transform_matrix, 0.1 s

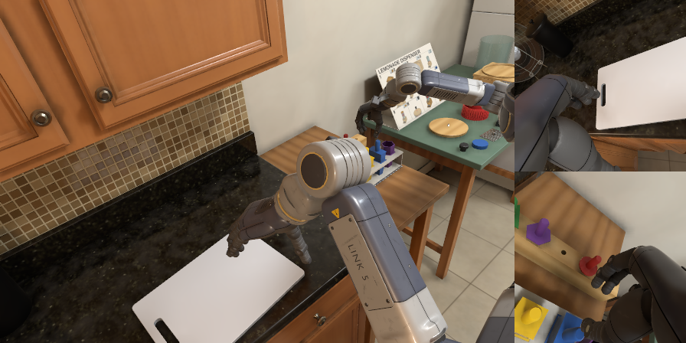R 455 -423 164, -1 0 -100, 86 -50 0, 38, tips 15 20 124, 24 72 125, 6 73 125, -10 40 63, -22 40 57. L 495 275 336, 0 0 -100, -100 0 0, 96, tips 15 12 123, 21 -106 124, 4 -106 125, -13 -107 122, -28 -104 102. Base. Camera 291 616 795, 42 -69 -59, -90 -42 -15
right matrix: 0.504 0.863 -0.005 0.455 0.863 -0.504 0.000 -0.423 -0.002 -0.004 -1.000 0.164; gripper: 0.038; thumb: 0.015 0.020 0.124; index: 0.024 0.072 0.125; middle: 0.006 0.073 0.125; ring: -0.010 0.040 0.063; little: -0.022 0.040 0.057
left matrix: 0.000 -1.000 -0.002 0.495 -1.000 0.000 -0.002 0.275 0.002 0.002 -1.000 0.336; gripper: 0.096; thumb: 0.015 0.012 0.123; index: 0.021 -0.106 0.124; middle: 0.004 -0.106 0.125; ring: -0.013 -0.107 0.122; little: -0.028 -0.104 0.102
base: 0.000 0.000 0.000

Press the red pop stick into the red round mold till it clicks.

right matrix: 0.494 0.869 -0.003 0.503 0.869 -0.494 0.000 -0.450 -0.001 -0.002 -1.000 0.150; index: 0.024 0.073 0.125; middle: 0.006 0.074 0.125; ring: -0.010 0.040 0.065; little: -0.021 0.039 0.058
left matrix: -0.001 -1.000 -0.004 0.497 -1.000 0.001 -0.001 0.274 0.001 0.004 -1.000 0.336
